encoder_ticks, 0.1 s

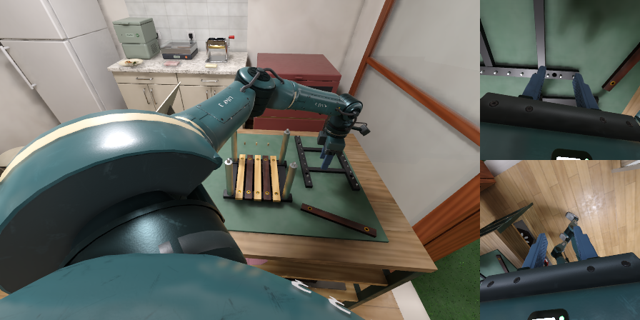R joints 141 74 -127 107 -74 99 -103, 387 -391 322, 0 1 -100, -73 -68 0, 46. L joints 88 36 -108 55 -81 73 -28, 593 323 105, 1 0 -100, -73 -69 -1, 46. Torso joints 475. Base. Head 57 43. Camera 73 70 569, 40 62 -68, 84 -54 0
3650,2893,606,3267,1207,3169,872,46,3048,2454,821,2676,1130,2881,1727,46,475,0,0,2048,2699,2537

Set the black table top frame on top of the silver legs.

3649,2892,606,3265,1208,3168,872,46,3047,2452,821,2673,1131,2882,1725,46,475,36,-29,2082,2698,2537
